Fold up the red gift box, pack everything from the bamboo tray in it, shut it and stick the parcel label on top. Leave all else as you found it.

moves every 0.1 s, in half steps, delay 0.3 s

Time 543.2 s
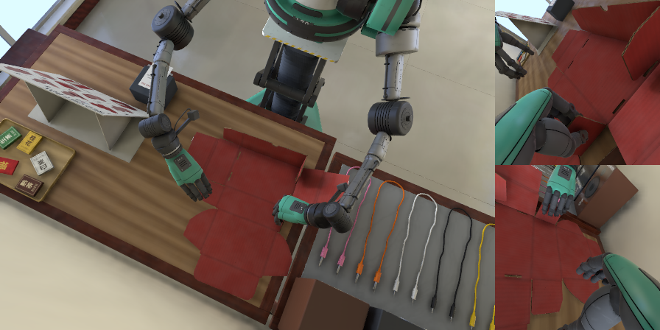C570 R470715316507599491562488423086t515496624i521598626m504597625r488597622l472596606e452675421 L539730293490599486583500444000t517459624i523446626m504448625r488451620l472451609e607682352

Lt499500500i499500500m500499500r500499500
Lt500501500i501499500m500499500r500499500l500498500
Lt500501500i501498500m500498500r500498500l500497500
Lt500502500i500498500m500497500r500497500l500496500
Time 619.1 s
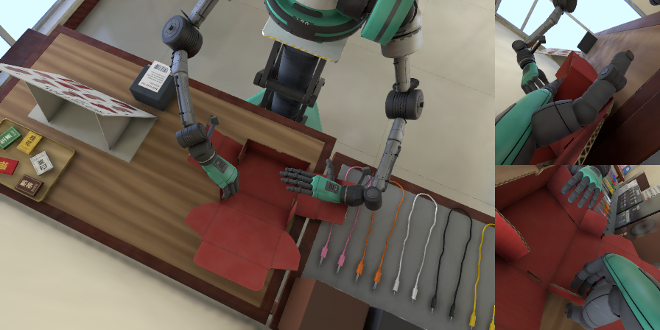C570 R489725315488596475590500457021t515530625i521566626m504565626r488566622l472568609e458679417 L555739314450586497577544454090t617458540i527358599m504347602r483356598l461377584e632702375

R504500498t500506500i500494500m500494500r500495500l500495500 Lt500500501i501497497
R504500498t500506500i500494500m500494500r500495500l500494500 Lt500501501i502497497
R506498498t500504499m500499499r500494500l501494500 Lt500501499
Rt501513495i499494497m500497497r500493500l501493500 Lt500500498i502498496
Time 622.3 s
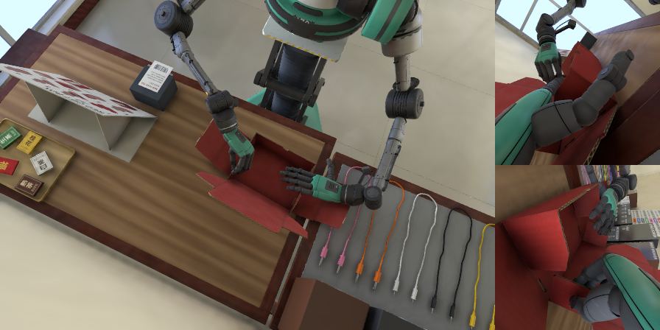C570 R499726330474578443591499458000t513542623i521555625m504553625r488552622l473551609e449687439 L555739314450586497577544454091t617458540i528357598m504347602r483356598l461377584e632702375

R504516510494500504500t503513495m500496498r500498499 Lt500500501
R506518514494500504500i499491496 Lt500501500i501500500
R508520516494500506500i499491497 Lt500501499i503500500
R508522518492500506500 Lt500500499i504500501
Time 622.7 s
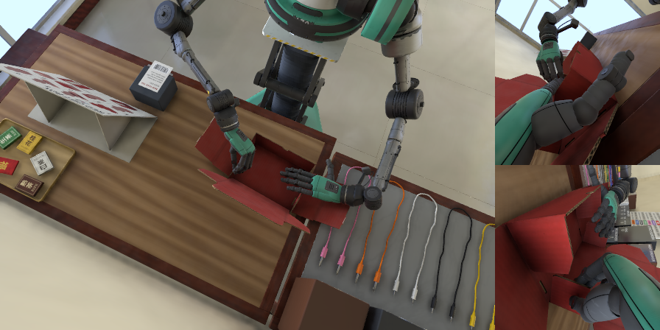C570 R500726331474576440591499458000t513542623i521555625m504554625r488552622l473551609e448688441 L555739314450586497577544454091t617457540i525357597m504347602r483356598l461377584e632702375

R508522518492502506500 Lt500500501i504500501
R504518514494502504500t503513496 Lt500500501
R502512506m500497499r500499500 Lt500499500i500499498
R500508500502500500500 Lt500500499i498497496
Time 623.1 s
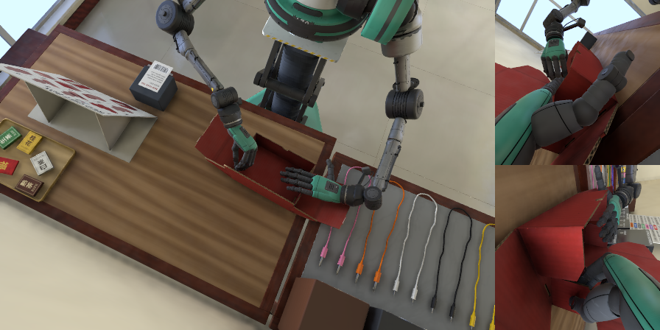C570 R501728333471570435591500459000t513541623i521555626m504554624r487552621l473551609e449690444 L555739314450586497577544454091t617458540i528356597m504347602r483356598l461377584e632702375

Li495497496
Li494497496
Lt500500501i495497496
L500502502506500500500i499497496
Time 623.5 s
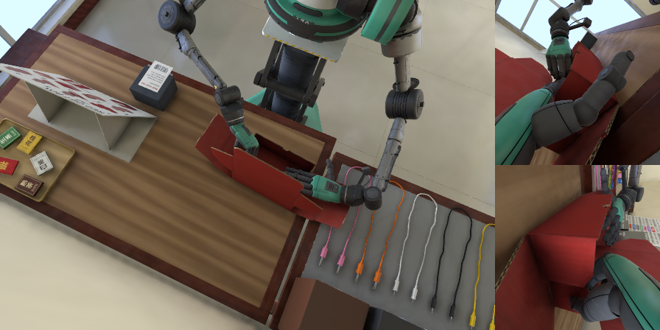C570 R502729335469567433591500458000t513541624i521555626m504554625r487552622l473551609e450692447 L555739314450586497577544454091t617458541i529357598m504347602r483356598l461377584e632702375

L502504504512500496500t500500501i504498497
L502504506516500494500i508498497
L504504508518500492500i508498497
L504504508520500491500i508498497
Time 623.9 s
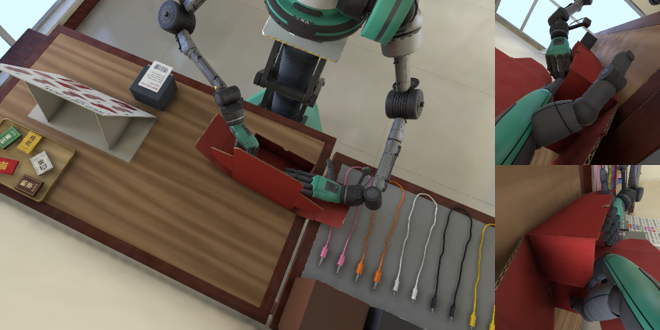C570 R502729335469568433591500458000t513541624i521555626m504554625r487552622l473551609e450692447 L555739314450586498577544454093t617458541i522354593m504347602r483356598l461377584e632702375

L504504510518500492500i504498497
L502502506512500494500i499499499
L502502504506500498500i493501502
Li492502503
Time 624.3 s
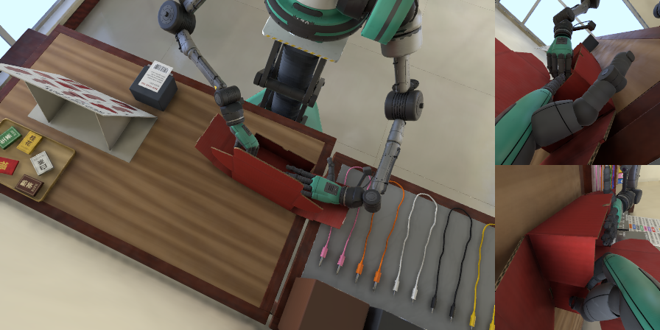C570 R502729335469568433591500458000t513541624i521555626m504554625r487552622l473551609e450692447 L556740316454588509580545460094t617458541i531352590m504347602r483356598l461377584e630701373

Li492504506
Li493506508
L498500498i497506508
Li503503504
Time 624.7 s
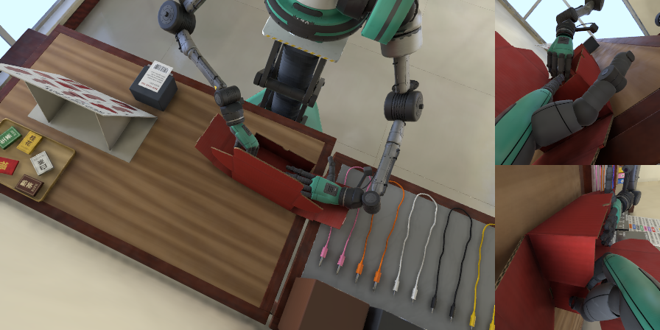C570 R502729335469568433591500458000t513541624i521555626m504554625r487552622l473551609e450692447 L557740317456589514581545463094t617458541i528351590m504347602r483356598l461377584e630701373

Li508498497
Li508498497
R498508502500500500500 Li508498497
R500510502498500502500 L502504502i506498497
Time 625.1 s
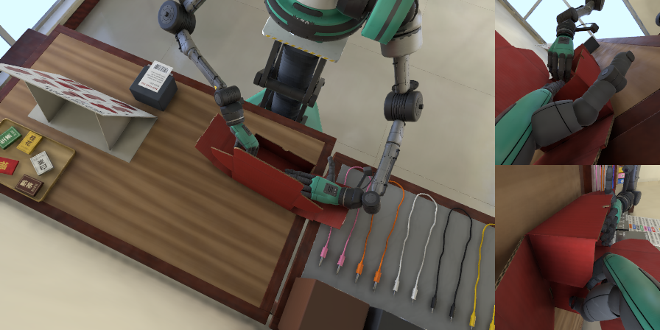C570 R502729335469568433591500458000t513541624i521555626m504554625r487552622l473551609e450692447 L557740317456589514581546463091t617458541i522358599m504347602r483356598l461377584e630701372

R502510504494500504500 L502506502i502497497
R502510504494500504500 L502508502i496497496
R502510504496500502500 Li493497496
Li493498497
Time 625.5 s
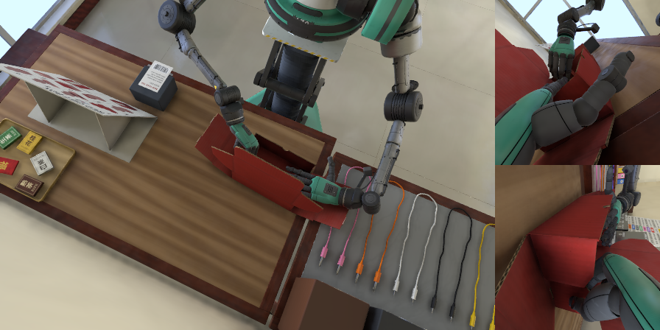C570 R502729335469567432591500458000t513541624i521555626m504554625r487552622l473551609e450692447 L557740317456589514581546463091t617458541i532356596m504347602r483356598l461377584e630701372

R500508500 Li493501501
Li496504505
Li500507508
Li506507508
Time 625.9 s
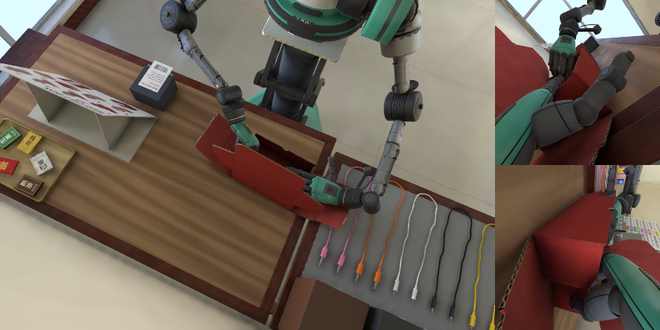C570 R502730335468563429591500458000t513541624i521555626m504554625r487552622l473551609e451694449 L557741317456589514581546463093t617458541i525352591m504347602r483356598l461377584e630701373

L500502502504500498500i506506507
L502504506510500496500i507503504
L502504506510500496500i507501502
Li505498497l500500501
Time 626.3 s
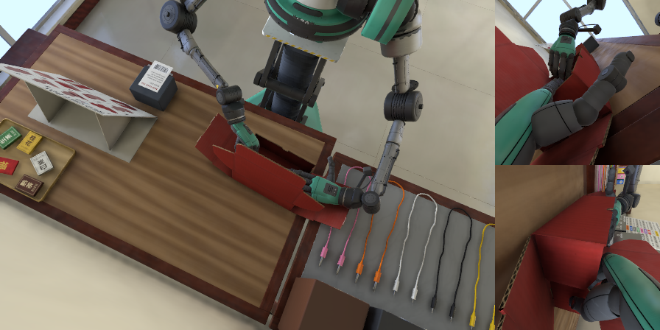C570 R502730335468563429591500458000t513541624i521555626m504554625r487552622l473551609e451694449 L557741317456589514581546463090t617458541i523358598m504347602r483356598l461377584e630701373

L502504502502500498500i501496495l499502503
L502506502i495497496l498503503
Li493497496l497505505
Rt502510496i500493497m500498499 Li493498497l497504504
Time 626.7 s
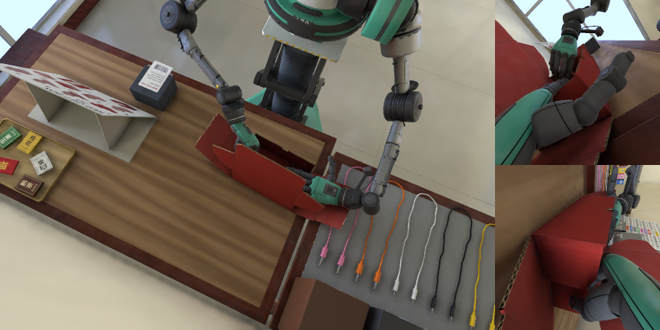C570 R502730335468563429591500458000t513541624i521555626m504554625r487552622l473551609e451694449 L557741318458589518582546465090t617458541i531359600m504347602r483356598l461376584e629700372

Rt501504499i500497499m500499500r500499500 Li493499498l499504504
Rt500499500i500501500m500501500r500501500 Li497500501l501502503
Rt500499500i500501500m500501500l500502500 Li502501502l502501501
Rt500498500i500502500m500502500r500502500l500503500 Li506502504l503499499
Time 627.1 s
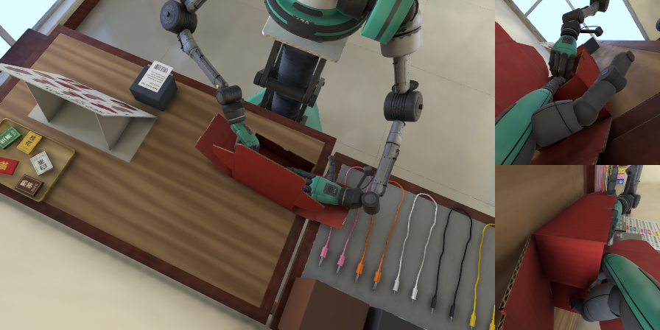C570 R502730335468563429591500458000t513541624i521555626m504554625r487552622l473551609e451694449 L557741318458589518582546465092t617458541i526356595m504347602r483356598l459378586e630700372

Rt501498500i500502500m500503500r500503500l500504500 Li507502503l504498498
Rt501495500i500505500m500505500r500507500l500506500 Li507502502l503497497
Rt501489500i500509499m500510500r500511500l500513500 Li507499498l501499499
Rt501488500i500510499m500511500r501509499l500511500 Li504498497l498501501
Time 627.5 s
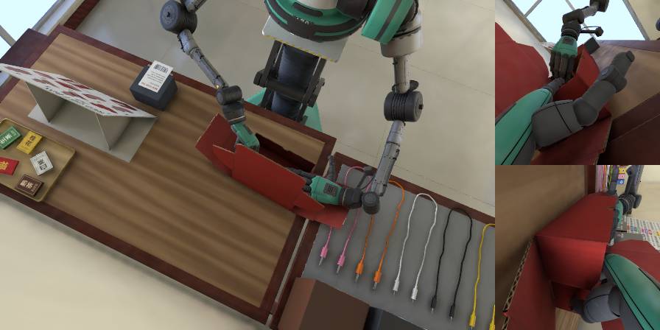C570 R502730335468564430591500458002t512539624i521557626m504555625r487554622l473553609e451694449 L557741318458589518582546465092t617458541i525355596m504347602r483356598l460378586e630701372

Rt501491500r500509500l500508500 Li499497496l496503504
Rl500507500 Li493497496
Rt501498500 Li493497496l497505505
Li493497496l497503503
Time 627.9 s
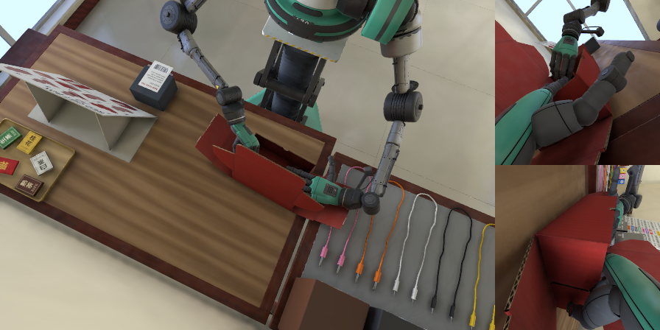C570 R502731335468564430591500458020t514530624i521565625m504565625r487564622l473564609e451694449 L557741318458589518582546466092t617458541i532356596m504347602r483356598l462375583e629700372

Li495497496l498501500
R500496500 Li499497496l501500500
R502464506 Li504498497l503500500
R502426512502500498500 Li508499498l505501501
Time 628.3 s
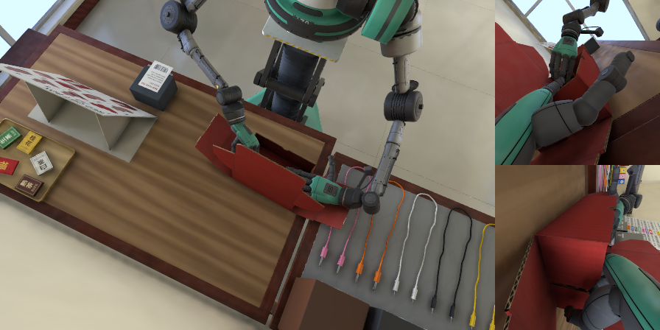C570 R502731335468564430591500458028t515525624i521569625m504569625r487569622l473571609e451694449 L557741318458589518582546465093t617458541i524353593m504347602r483356598l458378586e630700372

R500412518506502496500 Li507501502l506501502
R495422522512504492500 L500504502i507505506
R487446528518506488500 Li504507508l501501503
R479462533522508483500 Li500506508l497502503
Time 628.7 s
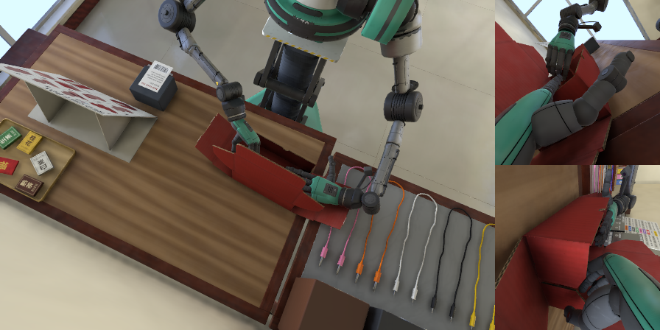C570 R503724337468564430591500458028t515525624i521569625m504569625r487569622l473571609e449692449 L557741318458589518582546465094t617458541i526350589m504347602r483356598l461377584e630701372

R473480537525508479500 Li494506507l497503504
R469488537529510477500 Li492505506l496503503
R467494537531510477500 Li493503503l495500499
R469494537531510477500 Li493499499l495499498
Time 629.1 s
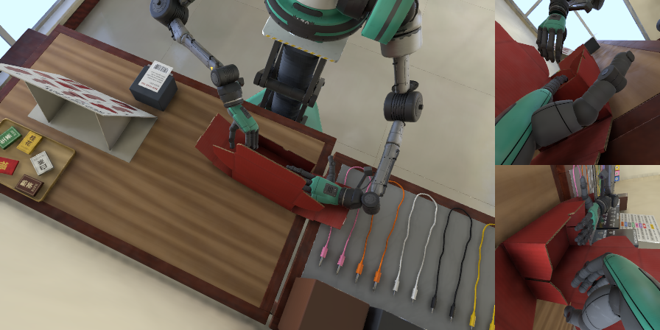C570 R501712343471573439589497455028t515525624i521569625m504569625r487569622l473571609e444685450 L557741318458589518582546465091t617458541i532357596m504347602r483356598l463376584e629700372

R469494537531510477500 Li496494493
R467496539529510475500 Li501493493l499498497
R463496541525510475500 Li507494493l502498497
R457500543521510475500 Li508496495l504497497
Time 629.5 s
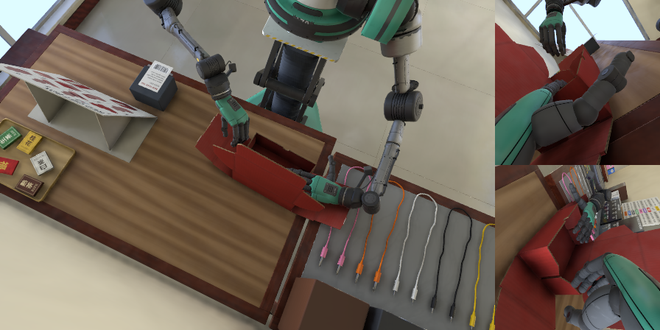C570 R495711351480588456585493448028t515525624i521569625m504569625r487569622l473571609e440679454 L557740318458589517582546465089t617458541i523361601m504347602r483356598l458376583e630700372

R445504545509510474500 Li508499497l505497497
R435510548499512474500 Li507499497l504498497
R431516548489510472500 Li504501500l503501502
R433520546481508472500 Li498506507l499503504
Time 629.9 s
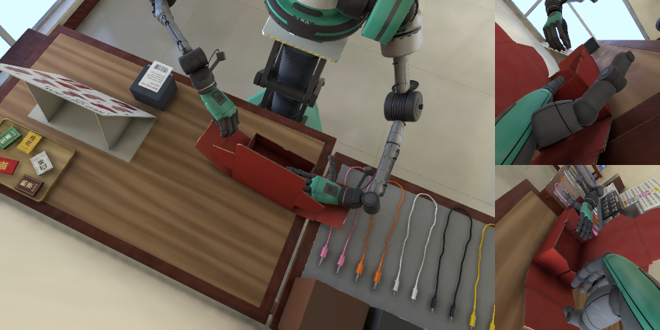C570 R488710360494596473580489441028t515525624i521569625m504569625r487569622l473571609e437674462 L557741318458589518582546465093t617458541i527353592m504347602r483356598l459373579e630701372

R439528540477506471500 Li492504506l496504506
R447530531475506473500 Ll496505506
R464524517484504482500 Li493502503l496503504
R484512504492502492500 Li494502503l497503504
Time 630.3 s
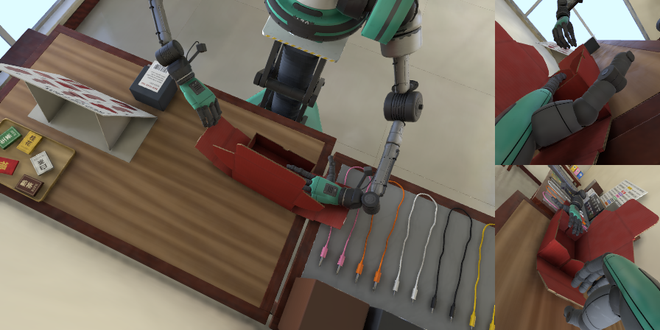C570 R476713369510594468573471438029t515525624i521569625m504569625r487569622l473571609e436664479 L557741318458589518582546465093t617458541i532354592m504347602r483356598l463372578e630701372

Li497503503l499504505
Li501502502l500503503
Li507500500l500499498
Ll502497497
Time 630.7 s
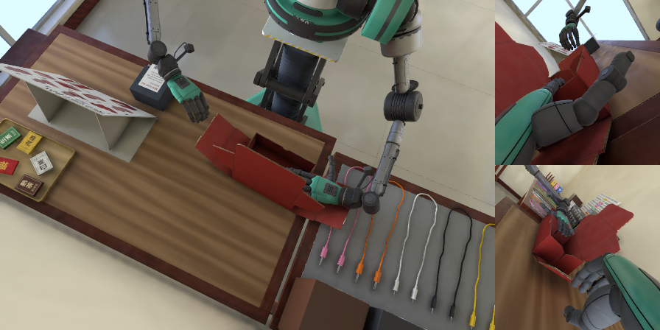C570 R469717373521588456566454440029t515525624i521569625m504569625r487569622l473571609e437660486 L557741318458589518582546465091t617458541i523357597m504347602r483356598l458375582e630701372

Li503498498l503497497
R502500498 Li501497497l503497497
R502500498 Li499497496l501498497
Li499498497l499499498
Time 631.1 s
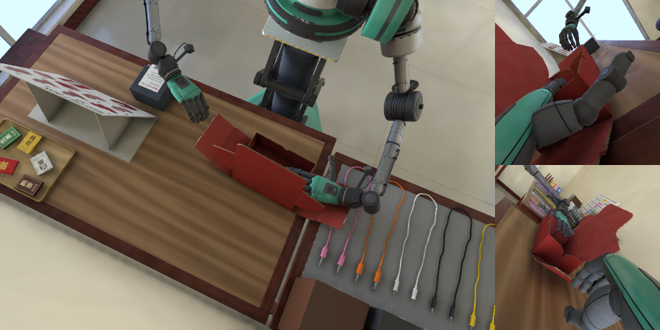C570 R469717373521587456566454440029t515525624i521569625m504569625r487569622l473571609e437660486 L557740318458589517582546464090t617458541i526358599m504347602r483356598l459376584e630701372

Li498498498l497502502
Li499502502l497505507
Li499504505l497506507
R504512498498500496500e500506496 Li501505506l498506507
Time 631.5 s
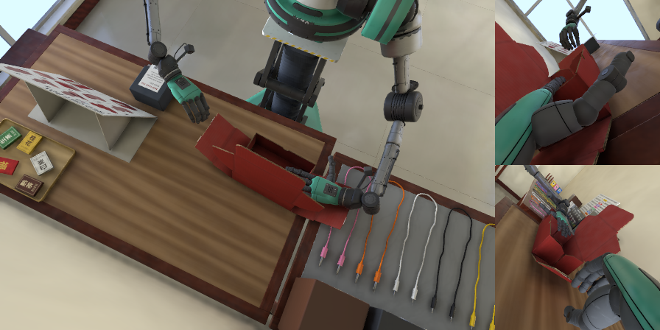C570 R469717373521587457566454440029t515525624i521569625m504569625r487569622l473571609e437660485 L557741318458589518582546465092t617458541i527355594m504347602r483356598l461371578e630701372

R512538494490500488500 Li502506506l500506507
R520554489483500480500 Li503504505l503505506
R530554485483502478500e528590499 Li503502502l505503504
R528536483486502484500e528578501 Li502497497l505502503
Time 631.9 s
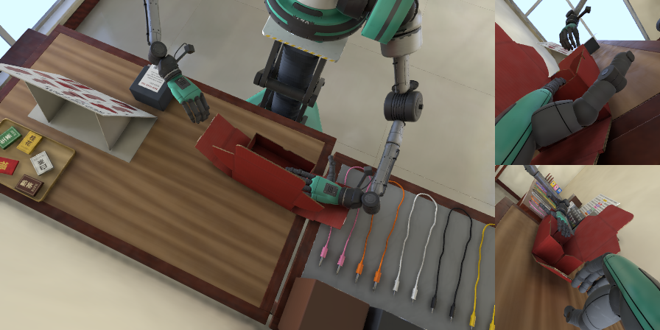C570 R469717373522587456566454441029t515525624i521569625m504569625r487569622l473571609e437660485 L557741318458589518582546465091t617458541i526357597m504347602r483356598l458377584e630700372

R520518489e518546502 Li500495494l504499500
R506504496 Li497494493l501498498
Li495495494l498498497
Li497499499l495499497
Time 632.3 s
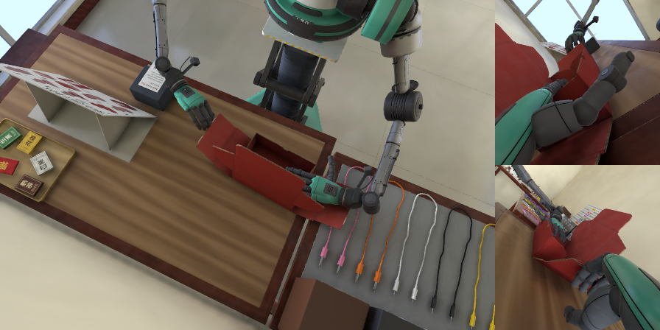C570 R474727370533578447558439446028t515525624i521569625m504569625r487569622l473571609e441675485 L557741318458589518582546465090t617458541i529360600m504347602r483356598l462379587e630701372

Li500502502l495499498
Li502503503l495499498
R502498498t500494500i500506500m500506500r500506500l500506500 Li504503504l496499498
R504496494500498500500t500489500i500511500m500511500r500512500l500510500 Li504504505l497499497
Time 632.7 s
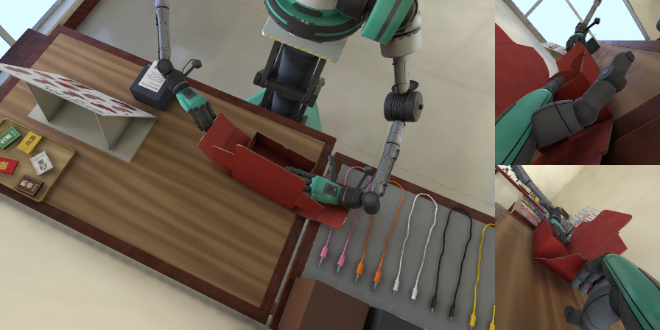C570 R475727370533578446558439447028t515525624i521569625m504569625r487569622l473571609e442677485 L557740318458589517582546465093t617458541i525353593m504347602r483356598l461376584e630701372

R508492492500496500500t500484500i500516500m500516500r501513500l500516500 Li503505505l500498497
R510488488502496500500t500482500i500517500m500517500r501515500l500514499e504510492 Li501501501l503498497
R516478486502496502500t500486500i500513500m500513500r500513500l500510498 Li498498497l506497497
R522470481502496502500 Li496496495l507499499
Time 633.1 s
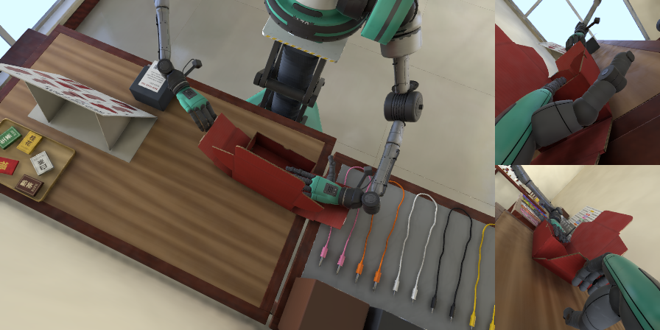C570 R475727370533578446558439447034t515522624i521572625m504572625r487572622l473574609e442677484 L557741318458589518582546465092t617458541i528356596m504347602r483356598l456374580e630701372

R525464477502496502500l500503499 Li494496495l506499499
R529458475502494502500l500501500 Li495497496l502501501
R531460473502494502500 Li498499499l497502502
R533464473500494502500l500501500 Li502502503l495502503
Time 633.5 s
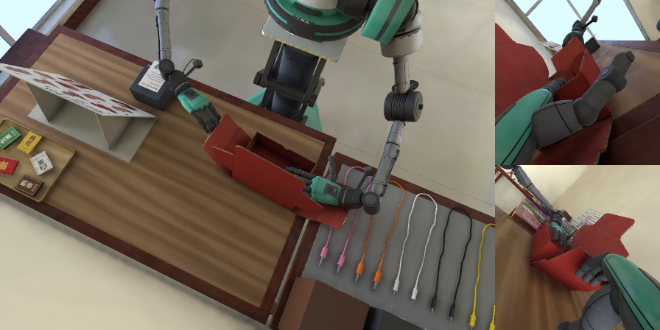C570 R479723367534579448561440448074t515502624i521591625m504591625r487591622l472591608e442677482 L557741318458589518582546466091t617458541i527357597m504347602r483356598l462371577e629700372

R533470471500494500500 Li506503504l495501502
R533476471498492496500 Li507504505l495501500
R533482471496492494500m501501500 Li507505505l495502502
R535488471496492492500 Li505504505l498505506
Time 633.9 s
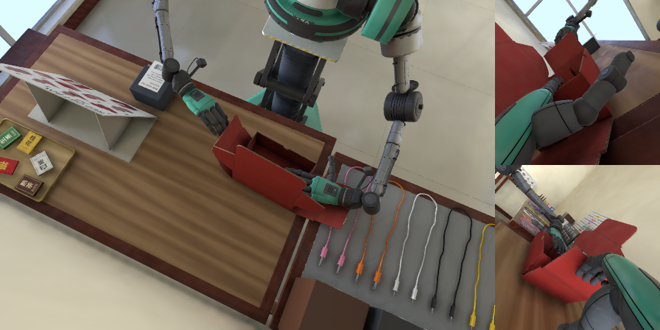C570 R485716362535580451563441450075t515501624i521592625m504591625r487592622l472593608e440677477 L557741318458589518582546465092t617458541i523354594m504347602r483356598l461373580e630700372

R535492469494494492500 Li501503503l502505507
R535500469494494490500e513530466 Li496500500l506504507
R537506469494496490500m499500500 Li493497496l508504506
R539510467494496490500 Li493497496l507502503
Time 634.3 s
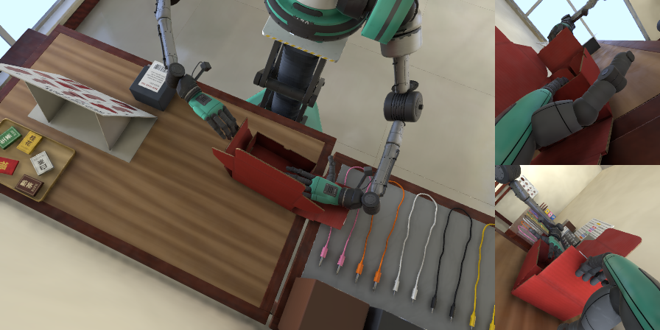C570 R492712356540578451564438454075t515501624i521591625m504592625r487592622l472594608e441681471 L557740318458589518582546465090t617458541i531359599m504347602r483356598l456374581e629700372

R541516469492496490500 Li493496494l502497496
R541522469494498490500 Li498498497l498498497
R543526469494500492500 Li503499500l495498497
R545528469496500494500i500502500 Li507503504l494499497
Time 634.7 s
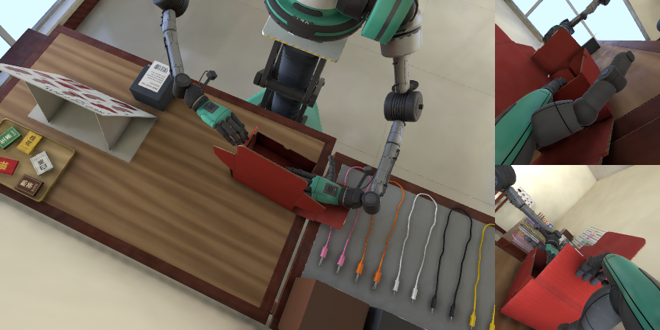C570 R499712350547573449561432459075t515501624i521591625m504592625r487592622l472594608e444688464 L557740318458589518582546465091t617458541i525357597m504347602r483356598l464377586e630701372

R539526475496500494500 Li507503504l494499497
R522516485i500501501 Li507505506l494499498
Li504503504l496499497
Li500502503l498498497
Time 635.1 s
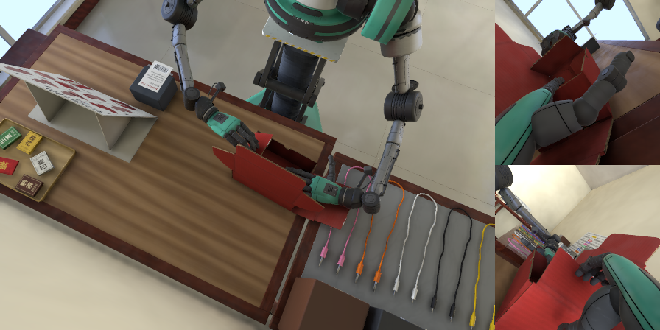C570 R508716344552567447558427464076t515501624i521592625m504592625r487592622l472594608e451696458 L557740318458589518582546465092t617458541i526355595m504347602r483356598l460374582e630701372

Li495497496l504500501
Ri500498500 Li493497496l509504506
R502502498502500502500t500504500i500499500m500497500r500498500l500498501 Li493497496l509503506
R502506498506500508500t500506500i500497499m500495500r500496500l500496501 Li494497496l508504506
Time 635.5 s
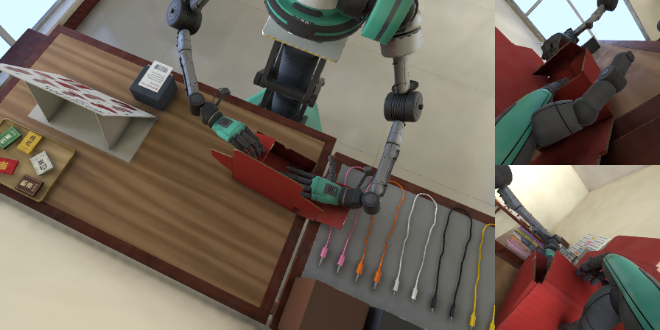C570 R510718343553566446556425464077t515501624i521594626m504592625r487592622l472594608e454699456 L557740318458589518582546466090t617458541i531359600m504347602r483356598l455373579e630700372

R502510496508500514500t500506500l500496501 Li498497496l504505506
R502512498510500518500t501500500i500496500m500495500r500496500l500495501e474468485 Li504497497l498505506
R502514498510500518500t500498500i500493500m500495500r500496500l500494500e474466483 Li508498497l497504505
R500516498512500518500r500496500l500494500 Li508498497l497503503
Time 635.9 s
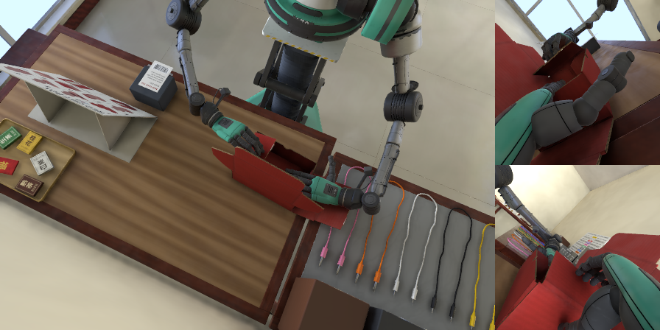C570 R510719342552567447558427463074t515503624i521594626m504591625r487590622l472591608e453698456 L557741318458589519582546466091t617458541i522357598m504347602r483356598l465374582e629700372

R500516498512500518500t500499500i500494500m501495500r500496500l500495500 Li508498497l496501500
R500514498510500516500t500510501m501499500r500498500l500502500 Li505500499l495499497
R500512498510500516500 Li501501501l495498497
R500512500510500516500t500510500i500496501m500499500r500499500l500501500 Li496501502l495498497
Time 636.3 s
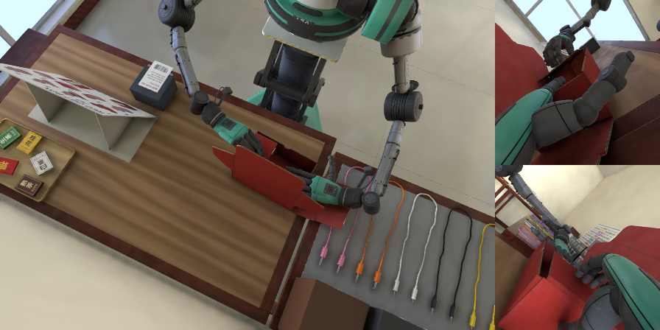C570 R510721342543576452565437458070t515503624i521589625m503588625r487585622l472584609e448692453 L557740318458589518582546465092t617458541i528354594m504347602r483356598l463378586e630700372

R500510500510500516500m500498500r500498500 Li492505506l498500500
R500510500510500516500i500494500m500497500r500497500l500497500 Li492506507l502502503
R500510498510500514500t501503500i500493500m500496500r500496500l500497500 Li492505506l506502504
R500510500508500514500t501503500i500493500l500497500 Li496504504l508502504
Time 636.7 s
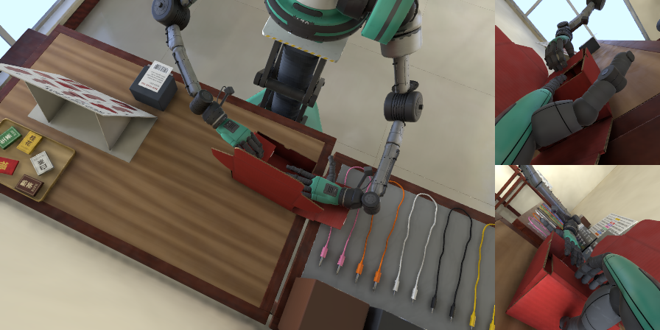C570 R510724342534584458572448454060t515511625i521587625m504586625r487583622l472585609e445687449 L557741318458589518582546465093t617458541i531353593m504347602r483356598l457375582e630701372

R500510500508500514500t500504500i500494500m500496500r500496500l500497500 Li501502502l507504505
R498510500508500514500t500504500i500494500l500497500e493478480 Li507499498l503503503
R498510500508500514500t500505499m500496499r500497500l500497500 Li508496495l498502502
R498506500506500510500t500505499i500494499r500497500l500497500 Li508494493l496501501
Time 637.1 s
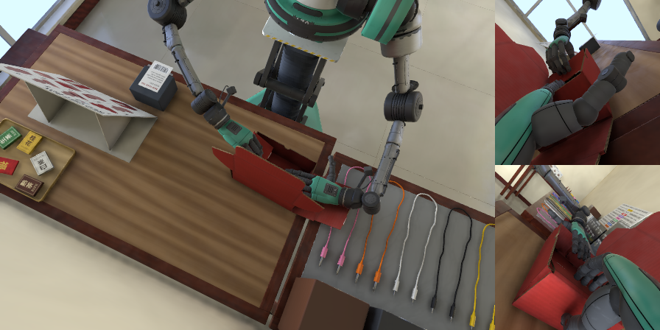C570 R510726343526589463576458451052t515515624i521583626m504583625r487579622l472581609e444683446 L557740318458589518582546465090t617458541i520359600m504347602r483356598l462375584e630701372

Rt500504499i500494499m500496499r500496500l500497500 Li507496494l496500500
Rm500496500l500497500 Li504498498l496501501
Rt500503500i500495500r500498499 Li500500501l496501501
Rt500504500i500495500r500498499 Li494502504l496502502
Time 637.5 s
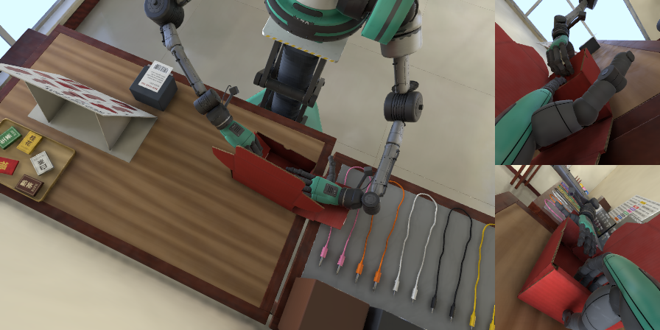C570 R509728343518593468579467449044t515520624i521580626m504579625r487576622l472578609e443679443 L557741318458589518582546465091t617458541i528356596m504347602r483356598l463377585e630701372

R498502500502500502500l500498500 Li492506508
R498504500506500510500t500505500i500495500m500497500r500499500 Li492503504l499501501
R498506500510500516500 Li494499498l501499499
R498506500513500520500i500494500m500496500l500498500 Li498497496l502498498
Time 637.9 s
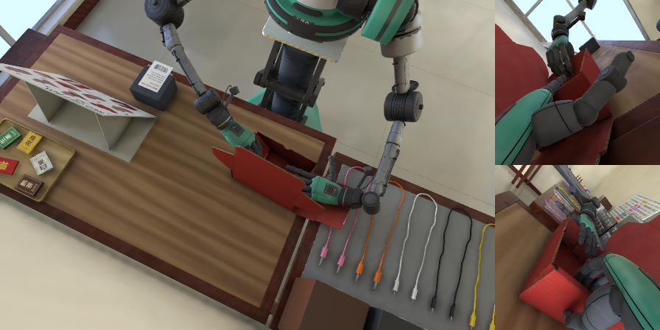C570 R509728343518593468580468449041t515521624i521578625m504577625r487574622l472575609e443679442 L557741318458589518582546465093t617458541i531354593m504347602r483356598l459376584e630701372

R496510500515500522500t501503499i500494499m500496499l501497500 Li504497497l504498497
R496508500515500522500t500503499i500494499m500496500r500499500 Li508497497l503498497
R496508502513500522500t500503499i500495499m500496500l500497500 Li508498497
R498508502513500520500t500503499i500495499r500499500 Li508498497l501503503
